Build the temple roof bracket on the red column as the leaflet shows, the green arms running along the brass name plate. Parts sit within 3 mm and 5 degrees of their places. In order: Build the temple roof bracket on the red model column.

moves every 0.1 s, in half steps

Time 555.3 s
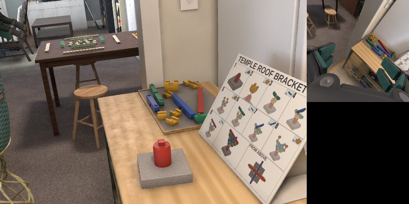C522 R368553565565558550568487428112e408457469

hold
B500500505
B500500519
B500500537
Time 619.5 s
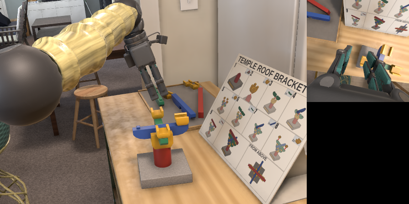C522 R496586481530595504514500401042e450538362

R526498616499480498500
R525504618502468499500e561494589
R527508617502458499500e555506584
R528510619502450499500
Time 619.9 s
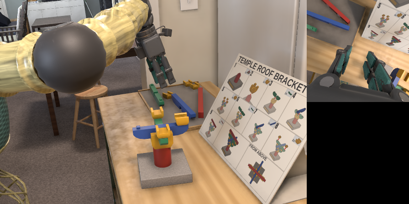C522 R501587506528595510535500406042e464535383

R526512620503446498500
R526512620503446498500
R525514618503446498500e539520585
R527516617503444498500e536526589
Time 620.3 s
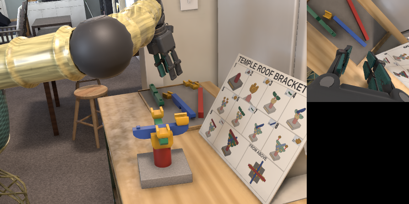C522 R507589533522595521569500427042e473537402

R527520617502446499500e533526591
R527518617503446498500e529524596
R525522618503446498500e525530597
R527522617503446498500e521534602
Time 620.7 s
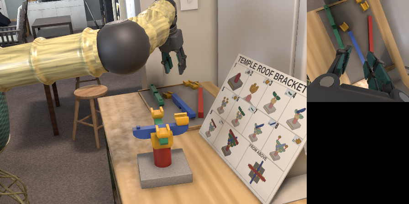C522 R513593558512595529592500461042e480542424

R527524615503446498500e518538611
R527526615503446498500
R526528616503448498500
R527530615502450499500
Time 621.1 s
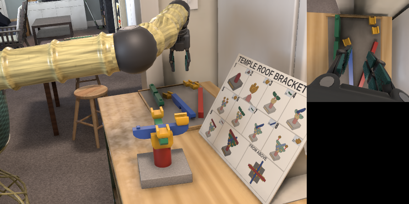C522 R519599583499595533600501500042e483550450

R527532615502456499500
R526534613503466498500
R527538610503480498500
R528544609501490497500
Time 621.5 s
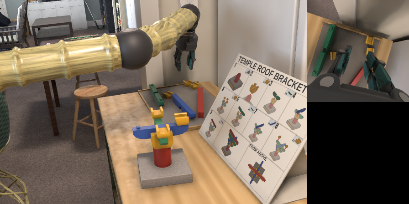C522 R525606608490594532597501526042e478557481

R524550600
R519554584
R515552558
R511544527
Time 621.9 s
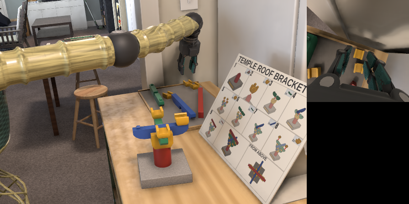C522 R529618626489594531596501528042e467562509

R507532507
R504516499
R500502500502500499500
R500498500
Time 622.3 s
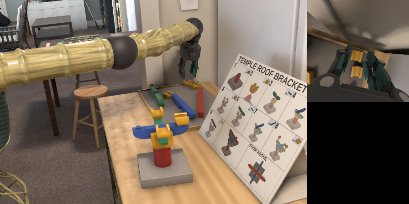C522 R530622627490594532596500528042e466565510

hold
R500512500
R500532500
R498546501
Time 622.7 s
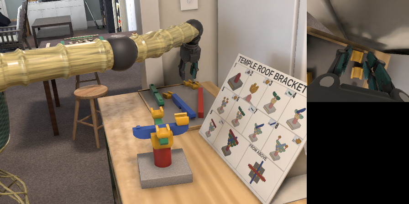C522 R530625627491594532596500528042e466566511

R500546500
R499532498
R499514498
R500504500500500500483
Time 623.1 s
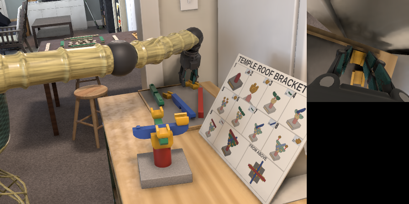C522 R530632627490594532596500528042e465570511

hold
hold
hold
R499490498
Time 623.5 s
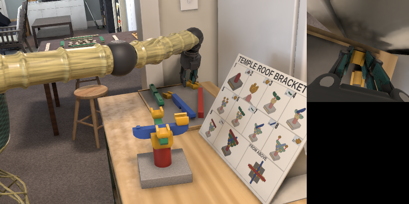C522 R530632627490594532596500528033e465570511

R499474498
R497452488
R491432470
R485424442500502500500
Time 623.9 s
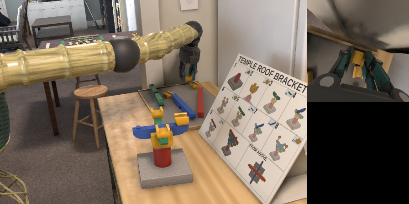C522 R529625626491594532596500528033e469565505

R477426416
R473432400501506502500
R471442394501516502500
R469450391499526503500e530470359
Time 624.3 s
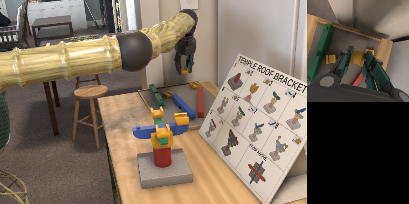C522 R523609605495594533598498521033e480556475

R468454389498534504500e520472366
R468460386498542504500
R468462386499546503500
R467466384499548503500
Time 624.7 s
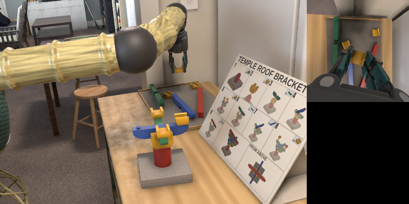C522 R516600581504594534600499491033e483549445

R469468383499548503500
R469472383499548503500
R466472383499548503500e478472389
R466474383498550501500e474478394
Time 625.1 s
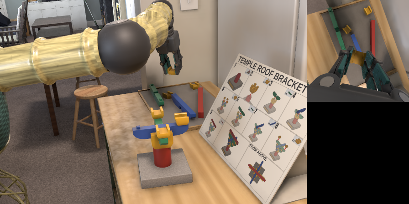C522 R509593555515594531590500456033e479541419

R468478382498550501500
R468480382497548502500
R466480383497548502500
R466480383498550501500e458486407
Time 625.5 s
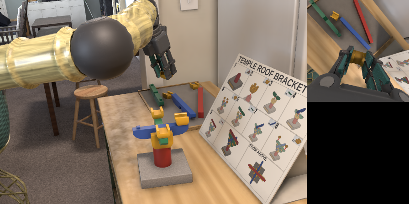C522 R502589530525594523568500427033e471536397

R467484380498550501500e455492410
R467486380498550501500e452492412
R468488382498550501500e449494414
R466488383498546501500e445500416
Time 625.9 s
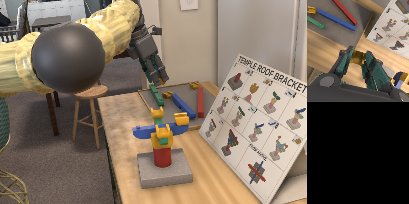C522 R495586504532594513537500407033e460535377

R465492381497540502500e440508412
R467494380498532501500
R467498380499522503500
R465502381499512503500
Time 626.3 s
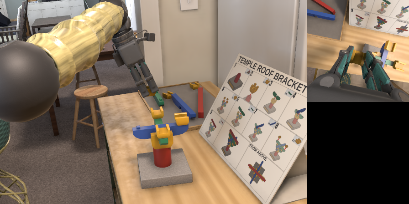C522 R488584481534594506515501401033e445538357

R464508384498506501500
R469518398
R475526418
R483534446
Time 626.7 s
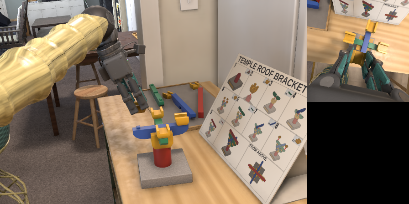C522 R481588456534594505511501401033e426545339

R492538474
R497530492
hold
hold
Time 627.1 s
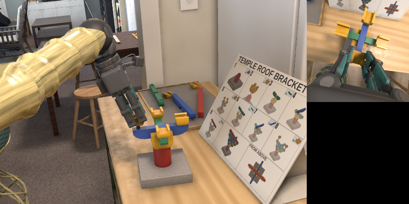C522 R480594452533594504511500401033e422548336

hold
hold
hold
R501504502
R501506502
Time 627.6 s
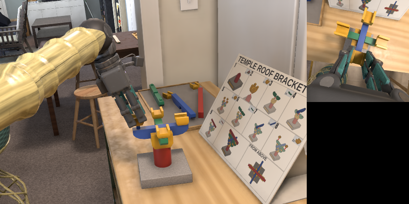C522 R480594452534594504511500401033e422548336

R499508503
R498508501
R498510501
R500508500
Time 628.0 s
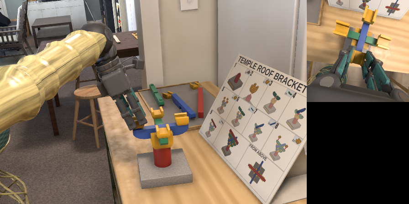C522 R480596452533594504511500401033e422549336

R501504502
hold
hold
R498500501500498500500
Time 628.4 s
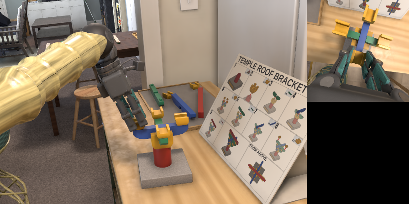C522 R480597452533594504511500401033e422549336

hold
hold
R500498500500500500510
R500498500498500501508
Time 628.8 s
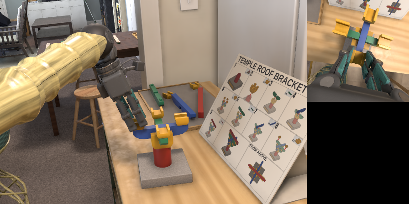C522 R480597452533594504512500401038e422549336

hold
R499500503500500500500
R499496503
R498482501
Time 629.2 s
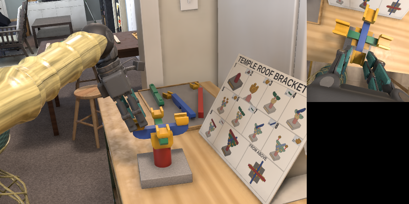C522 R480597452533594504512500401041e422549337

R499464503
R500452510e511488509
R501446523500500500493e525484519
R506456554e552474537
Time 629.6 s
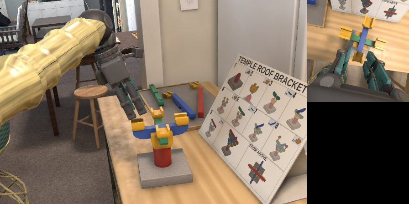C522 R480587454533594504512500401037e424546338

R510470583500496500490
R511486609500484500500
R510496621500472500500
R510504624500460500500e582478585
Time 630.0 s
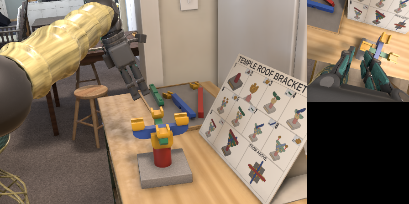C522 R482583476532594507523500403027e442538354

R511510626501448502500e574488583
R511514626501442502500e568494582
R511516626500440500500e566500586
R508520625503440501500
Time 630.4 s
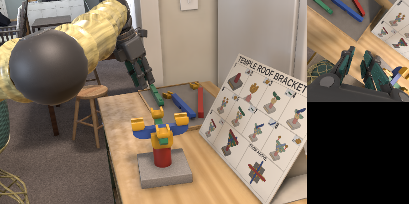C522 R484585500527595517555500417027e458536373

R510524624503440501500
R511526623502440499500
R510528621500440500500e553520599
R509530623501440502500e550532602
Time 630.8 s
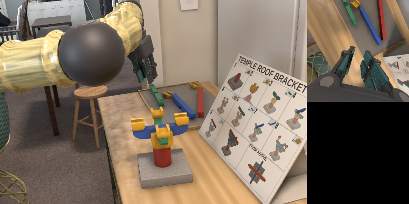C522 R487591530514595527589500454027e470537395

R509532623503440501500
R511536619502442499500
R511536619502442499500
R509540620502448499500e528538616
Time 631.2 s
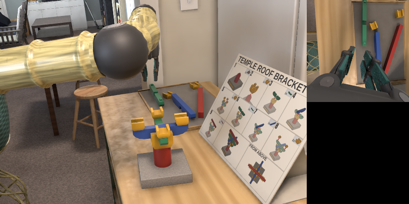C522 R489598557500595530600501497027e479543419

R510546617502460499500e522542618
R510552614502474499500e515538618
R511554609501486497500e508536608
R510560593e503532593
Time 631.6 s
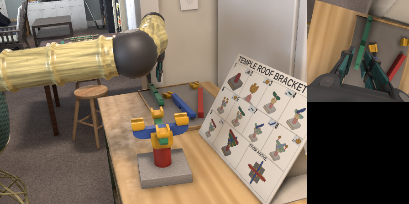C522 R491609582494595529598501518027e483552445

R509562574e499532573
R505556543
R502544518
R502524503502500499500
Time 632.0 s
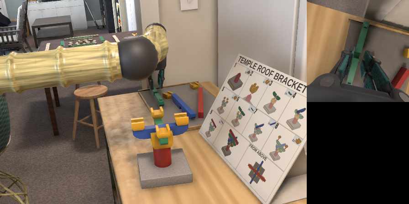C522 R492621592494595529598500519027e483557456

R500508500
hold
hold
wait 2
R501500497
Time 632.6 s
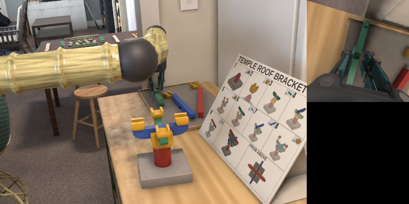C522 R492622593494595530598500519027e483558456

hold
hold
hold
R498520501
